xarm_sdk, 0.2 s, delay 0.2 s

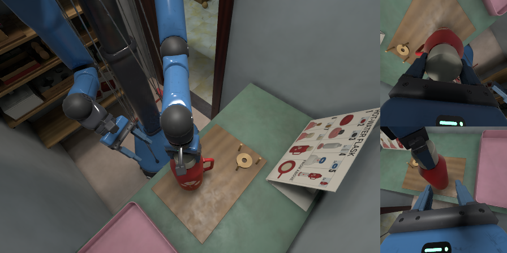R 434 -214 310, 64 29 -71, 41 -91 0, 56. L 536 -118 281, 0 0 -100, -77 -64 0, 76. Base. Camera 741 -228 867, -41 29 -86, 65 76 -6
right.set_servo_cartesian([434.3, -213.9, 309.7, -179.7, -45.1, 24.1])
right.set_gripper_position(509)
left.set_servo_cartesian([535.9, -118.3, 281.3, -179.8, 0.1, -50.3])
left.set_gripper_position(687)
base.move(0.0, 0.0, 0.0)

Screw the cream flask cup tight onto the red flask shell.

right.set_servo_cartesian([434.4, -213.7, 309.7, -179.8, -45.1, 24.1])
left.set_servo_cartesian([535.9, -117.6, 277.8, -179.8, 0.1, -88.7])
left.set_gripper_position(602)
base.move(0.0, -0.1, 0.0)
